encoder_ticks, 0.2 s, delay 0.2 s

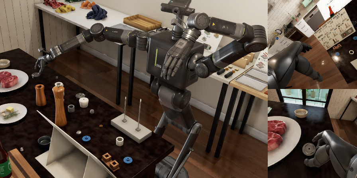R joints 86 75 -119 52 60 -38 120, 428 -807 53, 49 -11 -87, -22 -98 0, 46, tips 15 5 124, 15 89 126, 6 44 74, -10 40 66, -22 39 60. L joints -4 135 37 100 121 -73 35, 397 276 491, 0 0 -100, -100 0 0, 96, tips 15 12 123, 21 -106 124, 4 -106 125, -13 -107 122, -28 -104 102. Torso joints 379. Base. Camera 1317 893 1056, -64 -57 -52, -69 72 7
3022,2906,699,2642,2725,1620,3409,46,15,5,124,15,89,126,6,44,74,-10,40,66,-22,39,60,2000,3589,2468,3184,3424,1222,2442,96,15,12,123,21,-106,124,4,-106,125,-13,-107,122,-28,-104,102,379,0,0,2048

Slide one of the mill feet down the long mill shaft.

2981,2869,702,2565,2787,1659,3370,47,15,4,124,15,89,126,6,44,74,-10,40,66,-21,39,60,2000,3589,2468,3184,3424,1223,2442,96,15,12,123,21,-106,124,4,-106,125,-13,-107,122,-28,-104,102,379,0,0,2048
